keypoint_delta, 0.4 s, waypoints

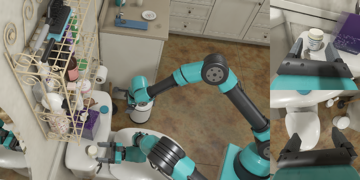R 51 1186 772, -26 96 3, -5 -5 100, 94. L -78 1209 487, -100 0 3, 3 0 100, 69. Camera 1560, 6 81 59, 100 -8 0

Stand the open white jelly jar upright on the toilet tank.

R500500500 L569465498501500524499499475
